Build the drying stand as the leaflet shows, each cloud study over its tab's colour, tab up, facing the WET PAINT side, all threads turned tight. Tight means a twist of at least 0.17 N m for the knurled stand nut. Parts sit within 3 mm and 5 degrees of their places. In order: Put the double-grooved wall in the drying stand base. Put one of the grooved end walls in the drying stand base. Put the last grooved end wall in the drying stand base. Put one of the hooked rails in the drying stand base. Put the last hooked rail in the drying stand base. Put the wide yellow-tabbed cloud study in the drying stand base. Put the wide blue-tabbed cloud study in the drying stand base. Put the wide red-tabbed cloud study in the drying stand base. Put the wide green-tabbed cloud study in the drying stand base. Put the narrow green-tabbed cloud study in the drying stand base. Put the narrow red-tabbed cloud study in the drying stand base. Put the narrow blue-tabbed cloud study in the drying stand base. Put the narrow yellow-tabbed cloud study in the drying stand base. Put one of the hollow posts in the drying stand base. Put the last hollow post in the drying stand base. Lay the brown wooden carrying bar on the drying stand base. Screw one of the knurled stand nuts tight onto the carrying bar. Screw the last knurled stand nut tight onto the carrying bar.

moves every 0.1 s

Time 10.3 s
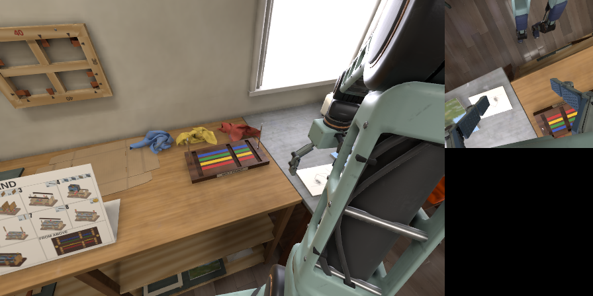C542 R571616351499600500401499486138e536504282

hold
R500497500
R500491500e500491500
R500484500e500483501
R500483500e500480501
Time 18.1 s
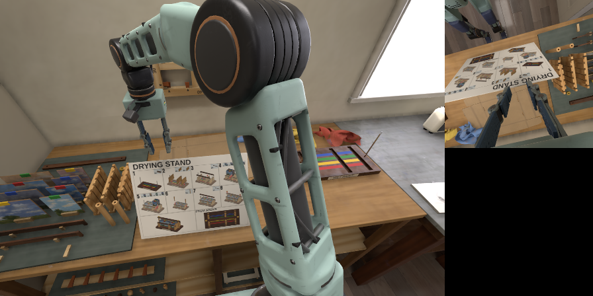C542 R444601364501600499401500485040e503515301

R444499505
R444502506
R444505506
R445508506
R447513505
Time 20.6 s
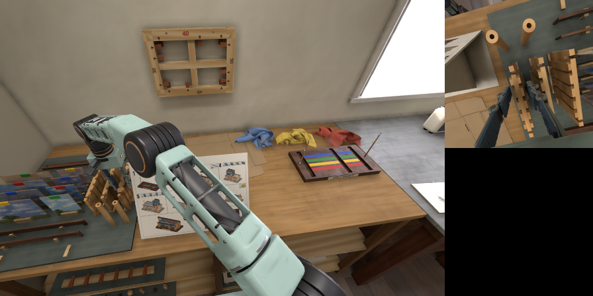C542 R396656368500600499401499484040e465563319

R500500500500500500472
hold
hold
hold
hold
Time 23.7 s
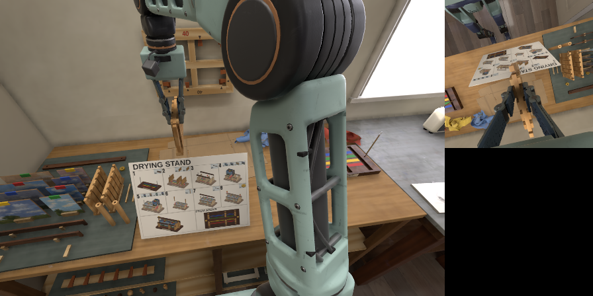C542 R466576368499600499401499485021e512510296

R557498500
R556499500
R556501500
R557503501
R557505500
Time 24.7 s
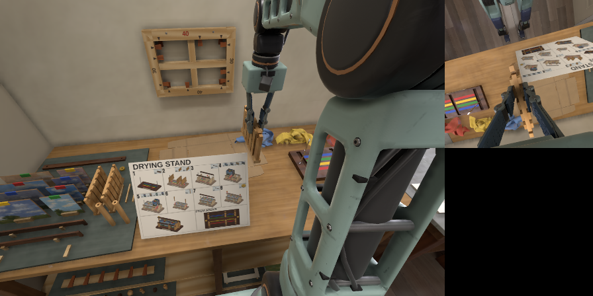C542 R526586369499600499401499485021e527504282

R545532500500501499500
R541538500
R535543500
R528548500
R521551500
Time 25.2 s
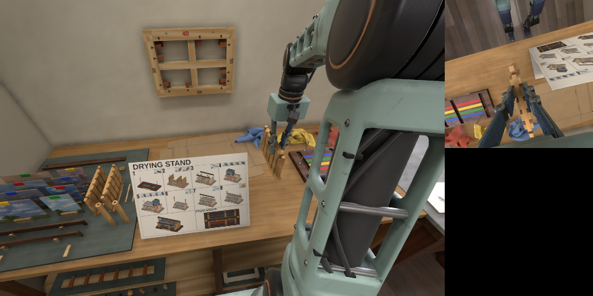C542 R545609369499600499401499486021e531506288

R514553500501500499500
R509553500
R504555500
R501554501
R500549500
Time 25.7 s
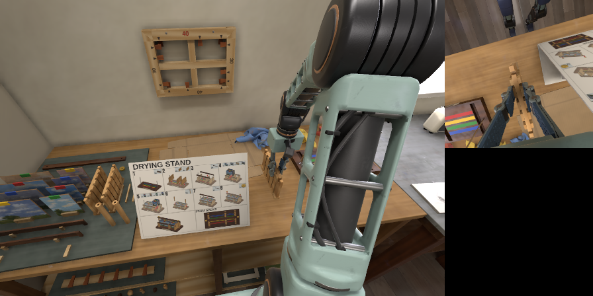C542 R548639369500600499401500486021e535512301

R500539500
R500523499
R500507500
hold
hold
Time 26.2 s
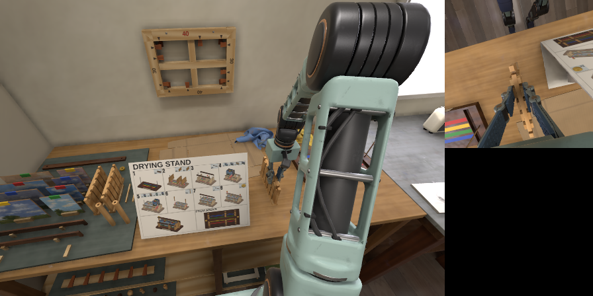C542 R548647369500600500401500486021e536515308

hold
hold
B500499500
B500495500
B500489500
B500483500
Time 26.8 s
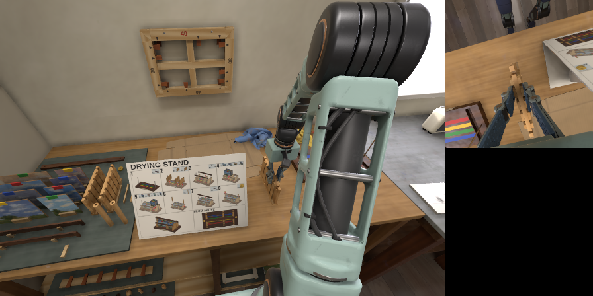C542 R549647369500600500401500486021e535515307

B500478500
B500473499
B500469499
B500467500
B500465500
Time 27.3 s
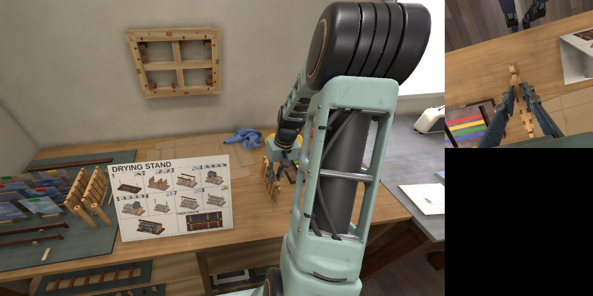C542 R548647369500600500401500486021e534515307

B500464500
B500464499
B501466499
B501467500
B500470500
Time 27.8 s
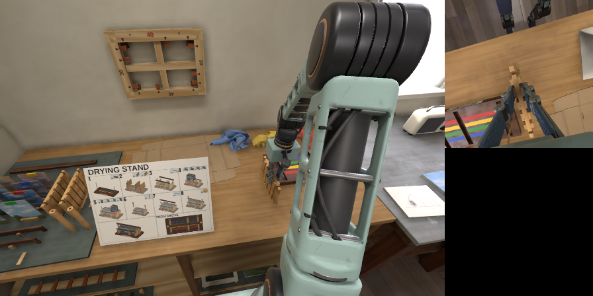C542 R548647369500600500401500486021e534515307

B500474500
B500479499
B500484500
B500489500
hold
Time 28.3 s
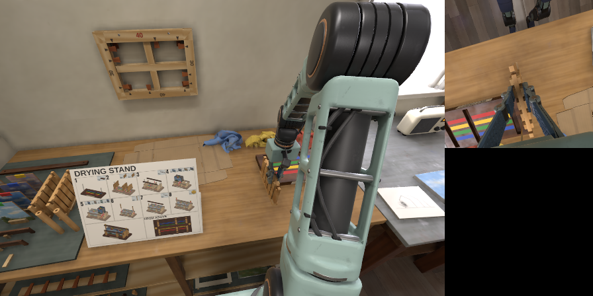C542 R548647369500600500401500486021e535515308

hold
hold
hold
hold
hold
hold
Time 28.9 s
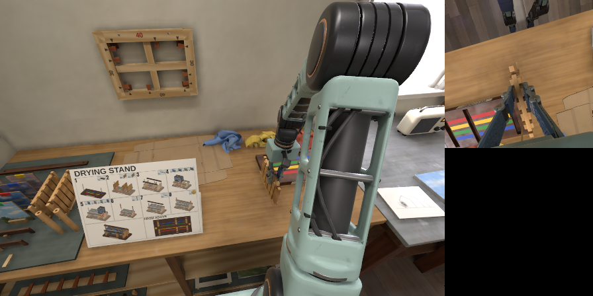C542 R548647369500600500401500486021e536515308

R517500505
R534501510
R546501515
R548501518
R548501522
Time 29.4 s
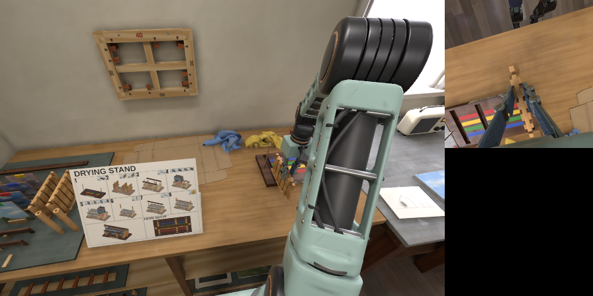C542 R566647375499600499401499486021e544520312

R547502525
R545502528
R543501531
R540501534
R539501537
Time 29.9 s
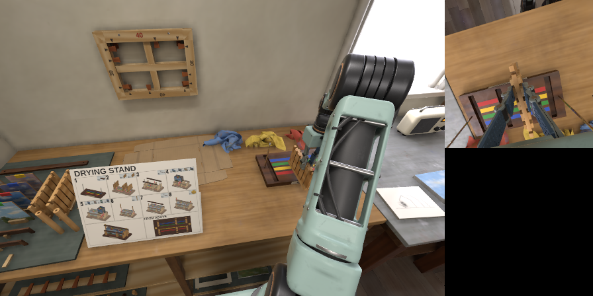C542 R590648390499600499401499486021e556534323

R537501540
R534501540502501500500
R528501538
R522500532
R512499520
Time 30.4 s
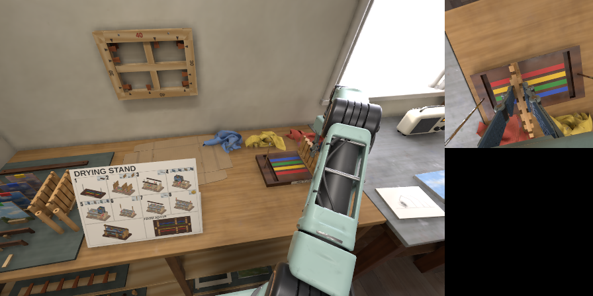C542 R606649410498600499401498486021e566560335

hold
hold
hold
hold
hold
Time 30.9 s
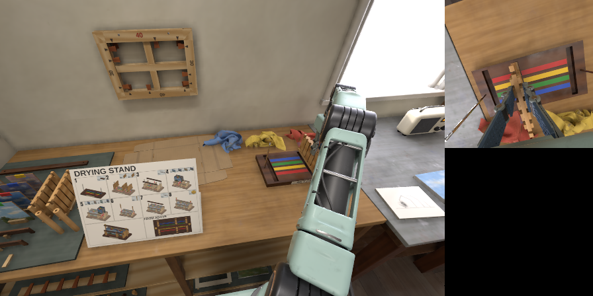C542 R607649412499600500401499486021e567562335

R500504501
R500508501499499501500
R500510501
R500510500500500500500
R500510500
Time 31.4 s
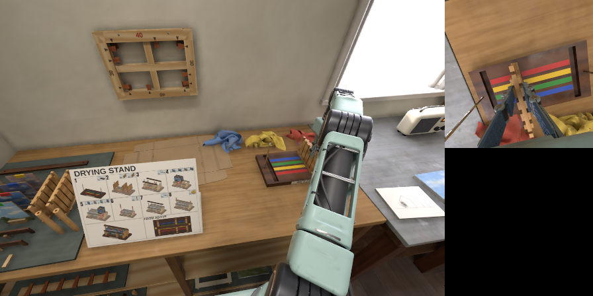C542 R607654412498600500401498486021e568566337

R500509500
R500506501
R500502500
hold
hold
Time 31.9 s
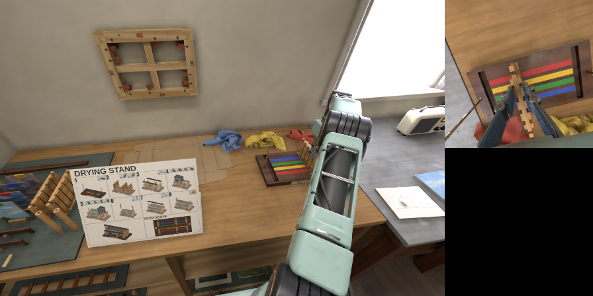C542 R607656412499600499401499486021e568567337

R500501500500500500519
hold
hold
hold
R500497500
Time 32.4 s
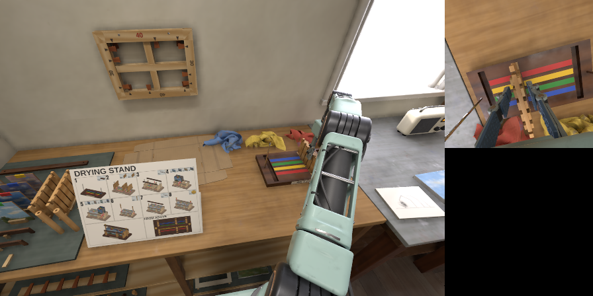C542 R607656412499600499401499486040e568567337

R500482500
R499466500
R495455498
R489455495500500500496
R476465490
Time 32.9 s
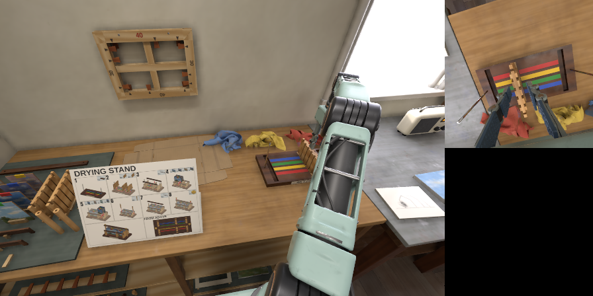C542 R605639411499600500401499486040e565557334

R463478485
R454488484
R452493484
R452498485
R452500486
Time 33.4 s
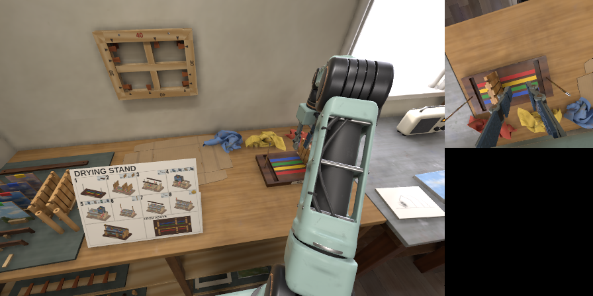C542 R579632402499600500401499486036e552534325

R451502488
R451504489
R451505490
R451506492500499500500
R449506494
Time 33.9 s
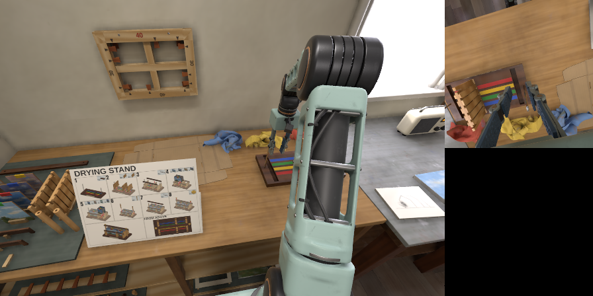C542 R552635397500600500401500485036e539525320

R448506495
R448507496
R447507497
R447507499
R448506501
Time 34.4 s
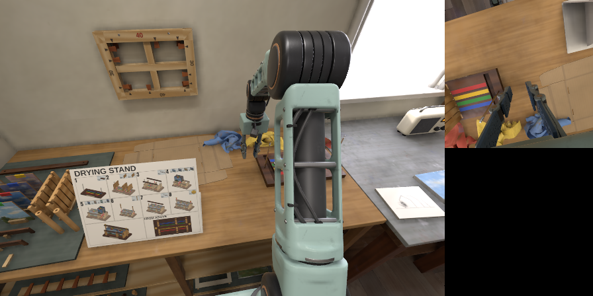C542 R524639395500600500401500485036e527524320

R447507502
R449507503
R453506503
R462505504
R479503503
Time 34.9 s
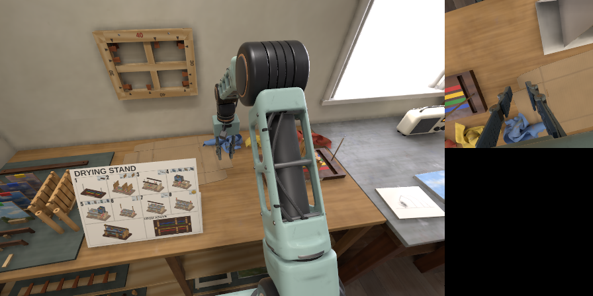C542 R500642397500600499401500485036e516527323

R494501501
hold
hold
R500500500
B500503500
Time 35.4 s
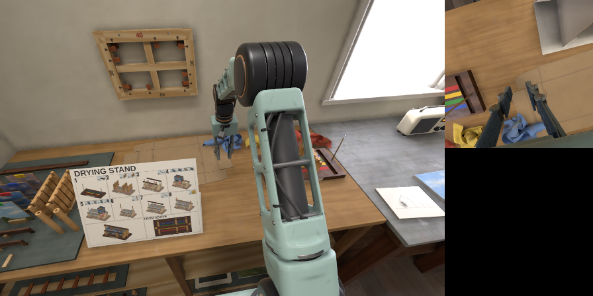C542 R499642397499600500401499485036e515528323

B500507500
R499500500500499500500 B500512500
B500517500
B500522500
B500525500
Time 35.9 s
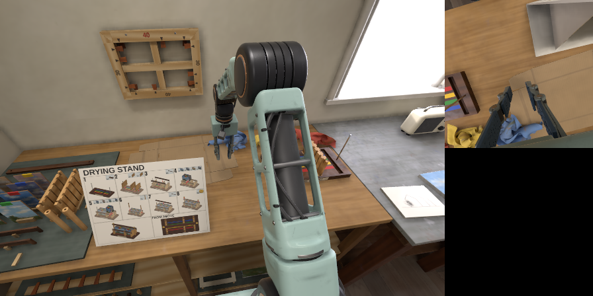C542 R499642397499600500401499484036e517528323

B500529500
B500532500
R500500500 B500534500
B500535500
B500537500
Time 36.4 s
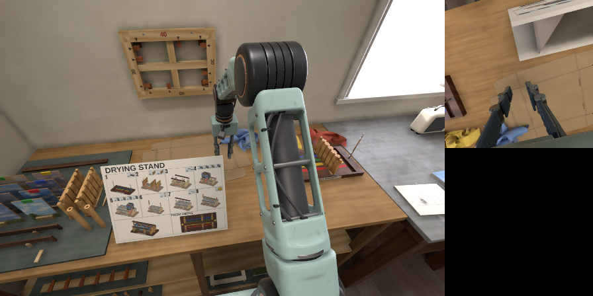C542 R499642397499600500401499484036e517528323

B500537500
B500537500
B500536500
B500534500
B500532500
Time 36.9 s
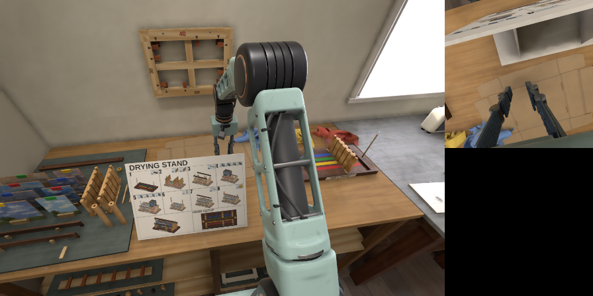C542 R499642397499600500401499484036e517528323

B500529500
B500526499
B500522499
B500517500
B500512501
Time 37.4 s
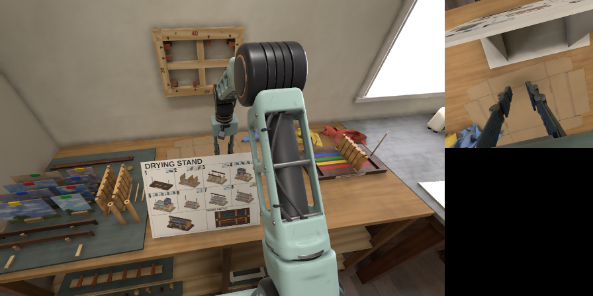C542 R499642397499600500401499484036e516528323

B500508500
hold
hold
hold
R484500507
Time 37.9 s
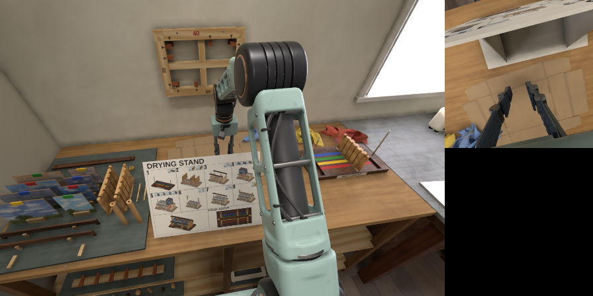C542 R499642397499600500401499484036e515528323

R466501515
R454503518
R450502518
R448501515
R448502512
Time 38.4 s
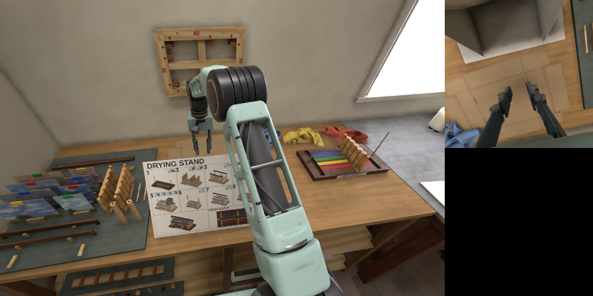C542 R473642406500600499401500484036e504539330

R447502509
R446502505
R446502500
R446502496
R447502491
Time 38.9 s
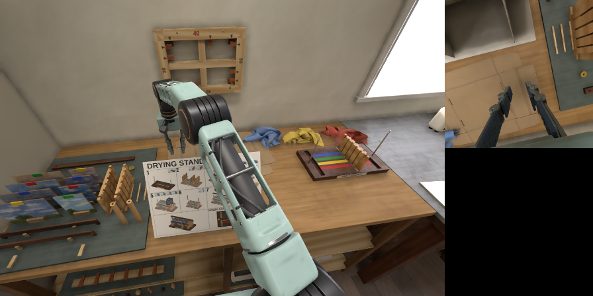C542 R444643407500600499401500484036e489554333

R448502486
R450502480
R452502476
R454502473
R457502469
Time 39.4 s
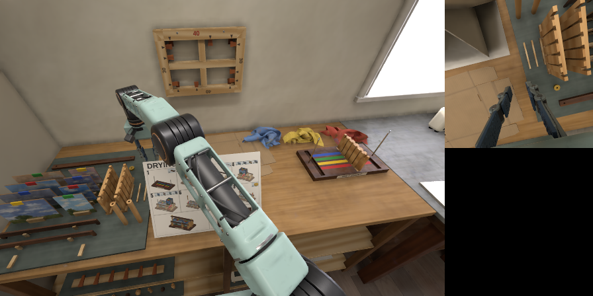C542 R418645394500600499401500484036e475564328

R460501465
R462501463
R464501460
R467502459
R472501462
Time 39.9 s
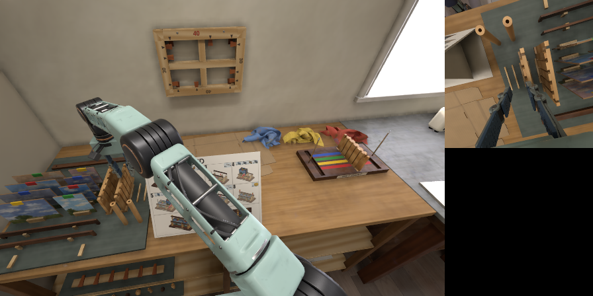C542 R399645373500600500401500484036e465561318

R478501468
R488500481
R497501494499499500500
R500500501
hold
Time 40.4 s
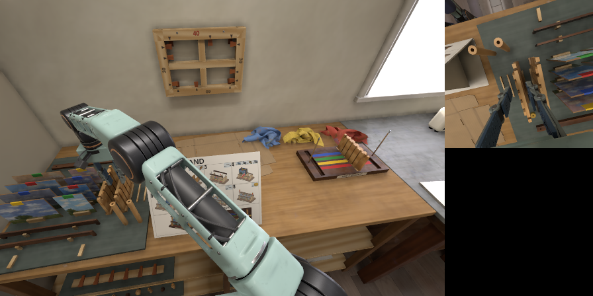C542 R394645367500600499401500483036e462559313

R500500500
R501502500
R500511500
R500521500
R500524500
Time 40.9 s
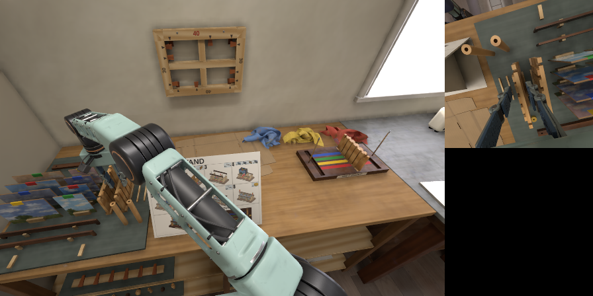C542 R394652367500600499401500483036e461561314

R500519501
R500513500
R500507500500500501472
R500502500
hold
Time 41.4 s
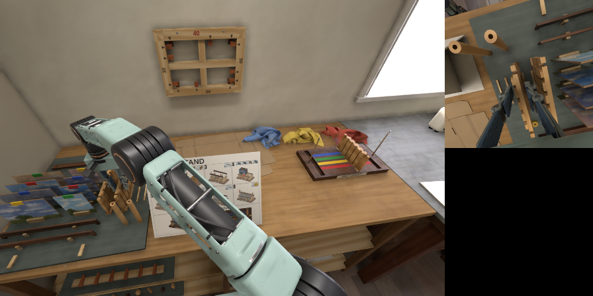C542 R394656367499600499401499483025e461563315

hold
hold
hold
R499497500
R500482501
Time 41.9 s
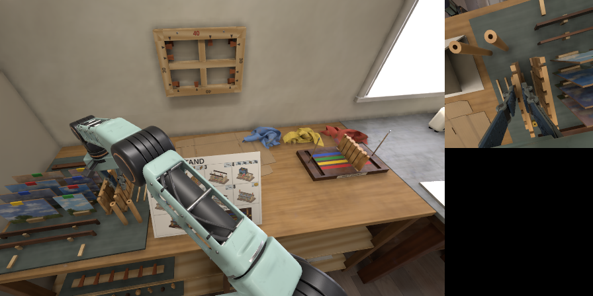C542 R394656367499600499401499483015e461563315

R502466503501502500500
R510458511501507500500
R519462520500512500500
R527469529499517500500
R532476532499521500500
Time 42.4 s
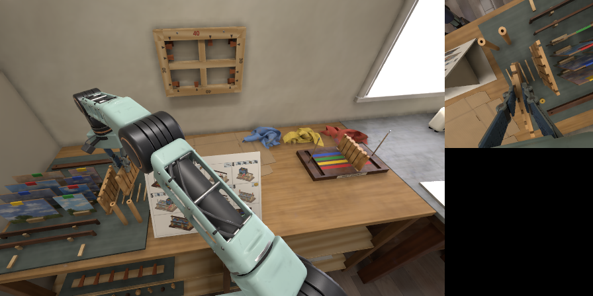C542 R403637376499600499400499504015e466556316

R534481532500522500500
R536482534501523499500
R537485532500523499500
R539487532500524499500
R540488530500525500500
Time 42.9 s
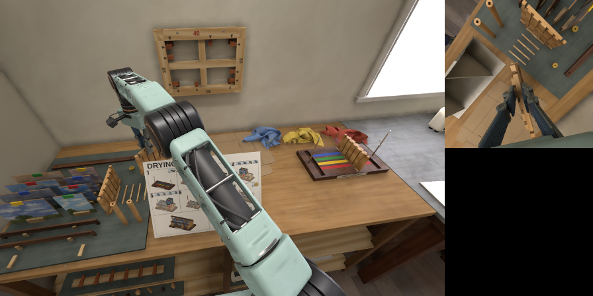C542 R421629392499600499410500543015e475554324

R541488528501525500500
R542489527501525499500
R543489526501525499500
R545490525501525499500
R545491523500525500500
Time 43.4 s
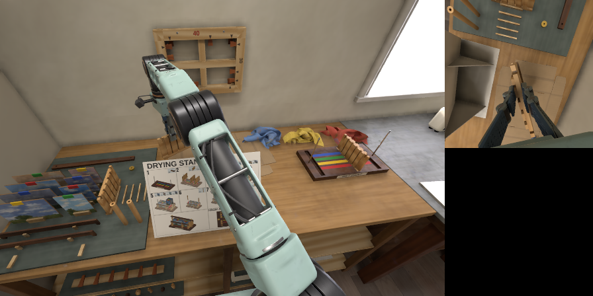C542 R447623408500600500443500582015e485551329

R547491521500527500500
R549491520500527499500
R550490517501527499500
R550490515501527499500
R552490513501528500500
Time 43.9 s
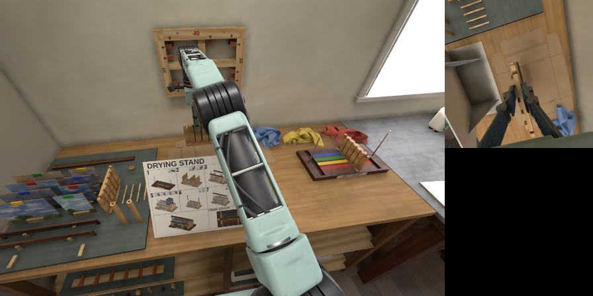C542 R471618417500600500486500599015e496548333

R551491511500527500500
R552490509500527499500
R553491507500527499500
R553491504500527499500
R555490503500527499500
